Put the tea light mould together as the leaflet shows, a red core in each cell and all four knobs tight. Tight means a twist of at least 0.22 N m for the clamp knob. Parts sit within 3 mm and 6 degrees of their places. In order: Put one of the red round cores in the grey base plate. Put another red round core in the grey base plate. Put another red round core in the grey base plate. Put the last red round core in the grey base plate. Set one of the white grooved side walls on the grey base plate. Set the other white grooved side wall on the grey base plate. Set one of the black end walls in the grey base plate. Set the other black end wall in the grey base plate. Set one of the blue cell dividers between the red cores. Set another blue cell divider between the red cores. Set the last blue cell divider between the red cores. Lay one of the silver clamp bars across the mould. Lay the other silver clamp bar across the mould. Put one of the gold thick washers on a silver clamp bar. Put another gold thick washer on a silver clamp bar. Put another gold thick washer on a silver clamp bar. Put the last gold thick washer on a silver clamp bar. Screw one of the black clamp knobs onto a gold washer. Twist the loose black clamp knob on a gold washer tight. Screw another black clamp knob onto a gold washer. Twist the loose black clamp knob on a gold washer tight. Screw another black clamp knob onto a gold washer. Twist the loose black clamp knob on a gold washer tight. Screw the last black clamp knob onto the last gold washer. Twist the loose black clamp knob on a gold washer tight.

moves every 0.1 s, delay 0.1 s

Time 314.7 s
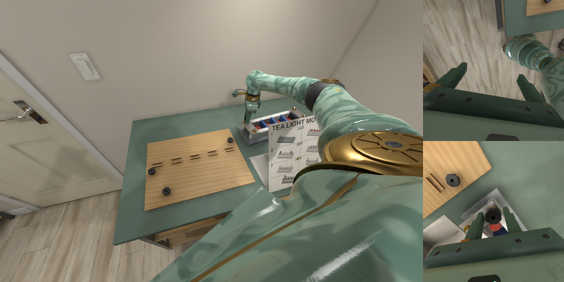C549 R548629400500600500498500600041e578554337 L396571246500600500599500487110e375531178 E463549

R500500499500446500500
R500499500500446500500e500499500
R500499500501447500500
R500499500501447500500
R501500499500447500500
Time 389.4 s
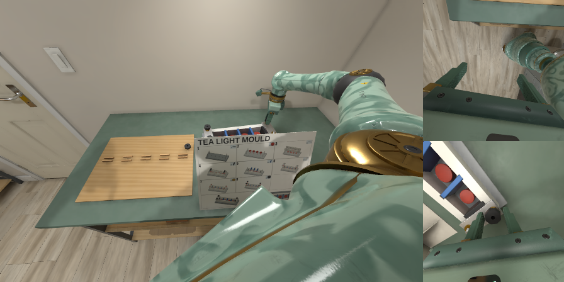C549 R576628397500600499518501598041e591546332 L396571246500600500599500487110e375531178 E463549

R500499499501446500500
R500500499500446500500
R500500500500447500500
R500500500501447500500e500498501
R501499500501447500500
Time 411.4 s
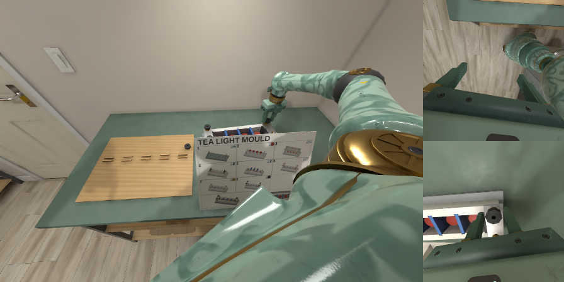C549 R576629397500600499592500539041e590545332 L396571246500600500599500487110e375531178 E463549

R501500500500447499500
R500500500501446500500
R500500499501446500500
R500499500501447500500
R500499500500447500500
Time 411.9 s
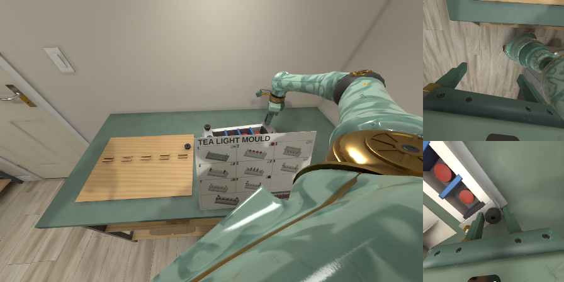C549 R576629397500600500518500598041e591546331 L396571246500600500599500487110e375531178 E463549

R500500500500447500500
R500500500500447500500e499499500
R500500499501447500500
R500499500501447500500
R501500500500450499500
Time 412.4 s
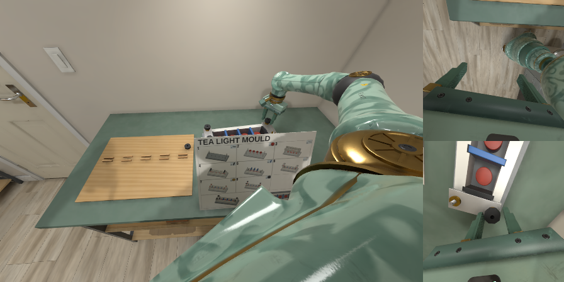C549 R576629397500600500428500570041e591547331 L396571246500600500599500487110e375531178 E463549

R500501500500468500500
R500500500
hold
hold
R500500499500500500460
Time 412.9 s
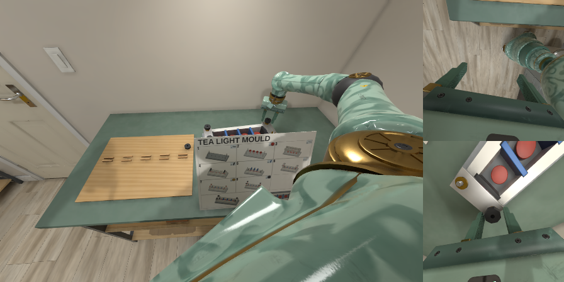C549 R576629397500600499408500538041e591548331 L396571246500600500599500487110e375531178 E463549

R500500500500500500460
R500500500500500500463
hold
R499500500500504500500
R499500500500522500500
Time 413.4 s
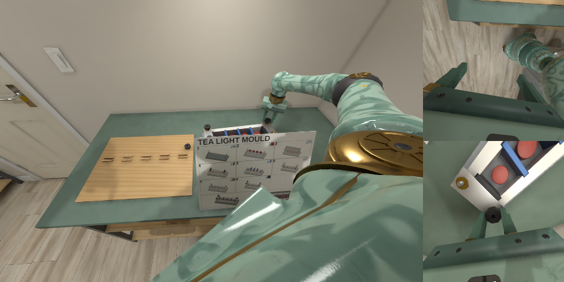C549 R576629397501600499408501538030e591548331 L396571246500600500599500487110e375531178 E463549

R499500500500542500500
R499500500500552500500
R499500500500554500500e499496501
R498499501500555500500
R498499501500555500500
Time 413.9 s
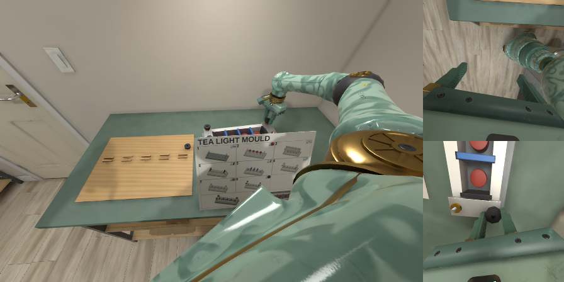C549 R576629397501600499463501593030e591547331 L396571246500600500599500487110e375531178 E463549

R498499501500555500500
R498499501500554500500
R498499501500554500500
R498499502500555500500e497496502
R498499502500555501500
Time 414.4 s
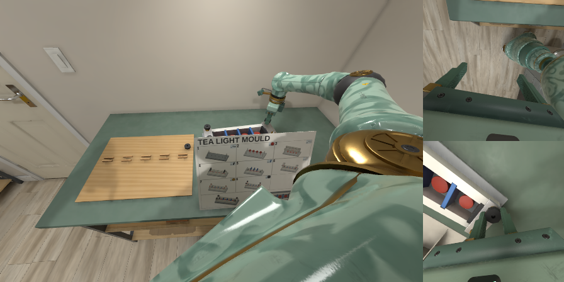C549 R576629397501600500557500582030e591546332 L396571246500600500599500487110e375531179 E463549

R498499502500554501500
R498499502500554501500
R498499502500555501500
R499499503500555501500
R499499503500555501500
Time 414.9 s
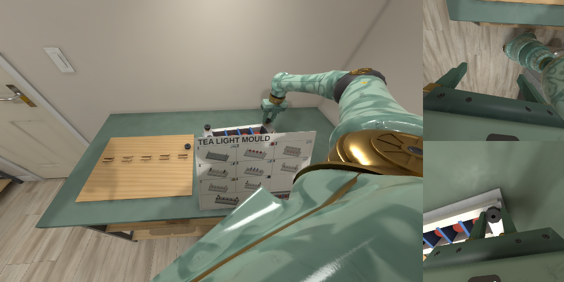C549 R576629396501600500600499497030e591545332 L396571246500600500599500487110e375531179 E463549

R499499503500555501500e497496502
R499499503500551501500
R499499502500533501500
R500499502
hold
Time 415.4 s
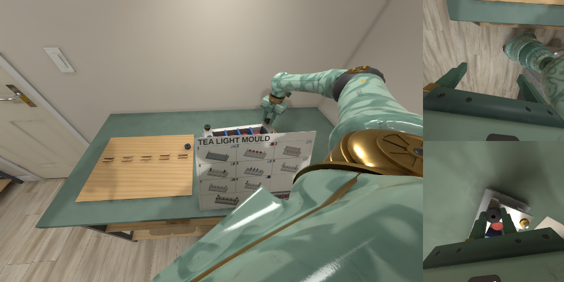C549 R576629397501600499570499428030e590544333 L396571246500600500599500487110e375531179 E463549

R500499502501502500500
hold
hold
R500499502501502500514
hold
hold
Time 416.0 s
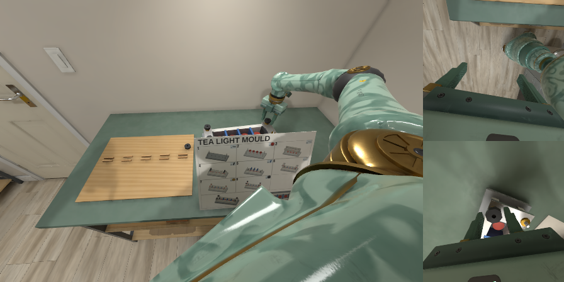C549 R576629397501600499569499427044e590544332 L396571246500600500599500487110e375531178 E463549

hold
R500497500500499500500
R498484499500493500500
R495471498500484500500
R484469495500472500500
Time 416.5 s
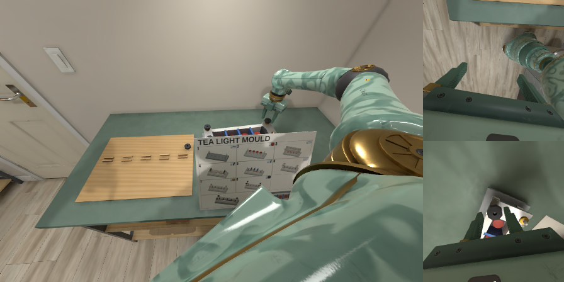C549 R575625397501600500573499432044e591544332 L396571246500600500599500487110e375531178 E463549

R472476492500462500505
R463487490500456500500
R459495489499455500500
R458499488499456500500
R458500488500456500500e488497509
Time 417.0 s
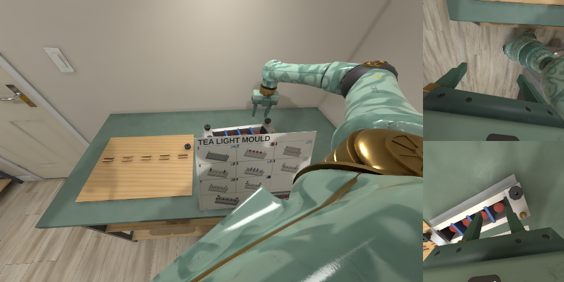C549 R558616392501600500600499498049e592541331 L396571246500600500599500487110e375531178 E463549

R458500488500456500500
R458499489500456500500
R458499489500457500500
R458500488500456501500
R459500488500456501500
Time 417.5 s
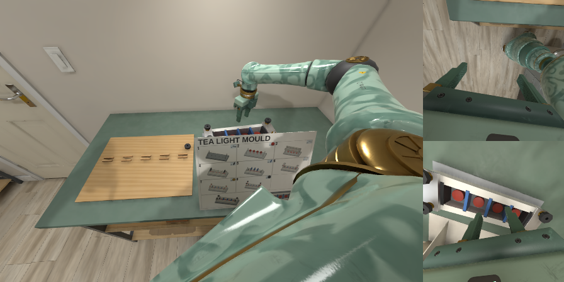C549 R536616386501600500570499571049e585540335 L396571246500600500599500487110e375531178 E463549

R459499488500456500500
R458499489500456500500
R457500489500456500500e475500509
R458500488500456500500
R458499488500456500500
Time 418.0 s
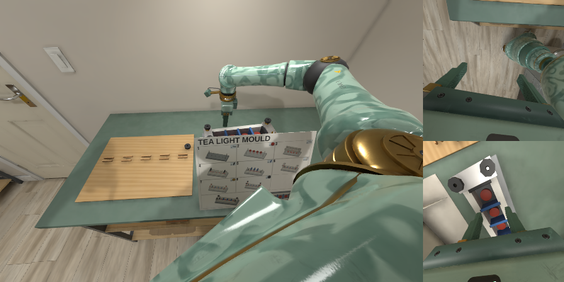C549 R513616380501600500495500600049e573542341 L396571246500600500599500487110e375531178 E463549

R459499488500456500500
R458499489501456501500
R459500489501456501500
R459499489500456501500
R458499489500456500500e465504502
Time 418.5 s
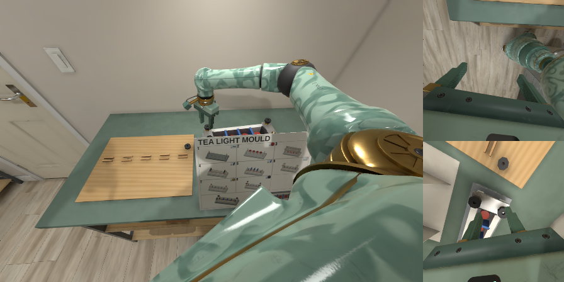C549 R491616374500600500424500565049e557545344 L396571246500600500599500487110e375531178 E463549

R458500488501456500500e464504501
R458502488501456500500e465507498
R461507489501457501500e464511497
R469520492500459501500
R480534495500463501500
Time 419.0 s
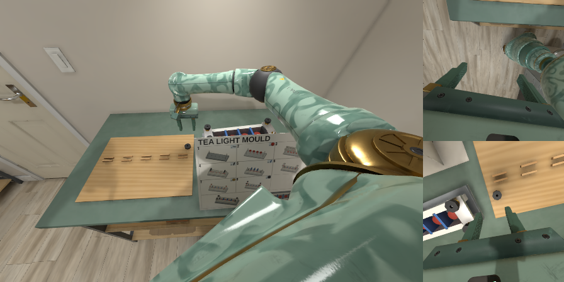C549 R470619368500600500401500490049e538549344 L396571246500600500599500487110e375531178 E463549

R490545498501477501500
R498547500
R501539500
R501528500
R501515500
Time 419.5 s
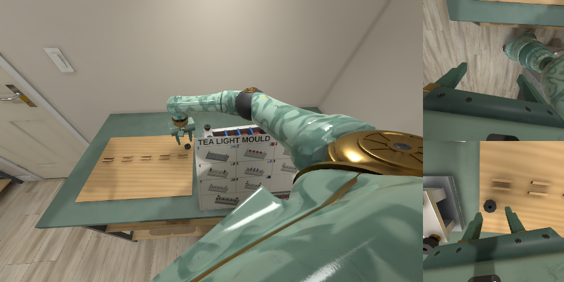C549 R466640367500600499407500463049e529562339 L396571246500600500599500487110e375531178 E463549

R501505500
hold
hold
hold
hold
R504504500500501500500
